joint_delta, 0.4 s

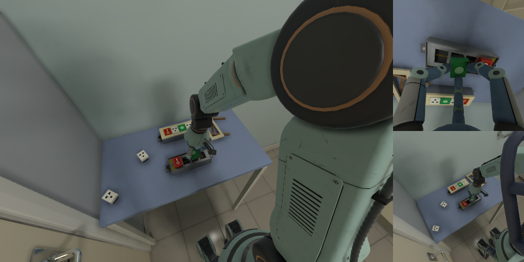R joints -1 7 124 11 36 -78, 377 39 88, 8 12 -99, 33 93 14, 28, tips 0 -24 146, 22 15 146, -13 8 142. Torso joints 236. Base. Camera 45 177 630, 60 -27 -76, -42 -91 0

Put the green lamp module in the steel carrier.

R531495522593474472485t500505498i491490495m500500500
